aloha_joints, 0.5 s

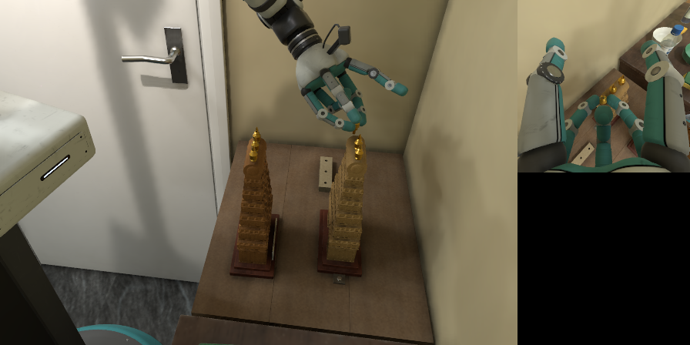R joints -65 50 81 117 -68 95, 515 481 302, 75 -36 -56, -66 -26 -70, 68, tips 0 -93 146, 86 -28 147, 8 9 147, 12 -17 93, -13 -4 147. Torso joints 781. Base. Camera 623 -163 753, -31 67 -67, 91 42 0
[-1.132, 0.880, 1.409, 2.048, -1.193, 1.652, 0.43, 0.000, -0.093, 0.146, 0.086, -0.028, 0.147, 0.008, 0.009, 0.147, 0.012, -0.017, 0.093, -0.013, -0.004, 0.147, 0.781, 0.000, 0.000, 0.000]

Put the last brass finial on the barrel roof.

[-1.115, 0.876, 1.430, 2.023, -1.158, 1.693, 0.34, 0.000, -0.093, 0.146, 0.085, -0.028, 0.147, 0.000, 0.002, 0.141, 0.012, -0.017, 0.093, -0.005, 0.001, 0.143, 0.781, 0.000, 0.000, 0.000]
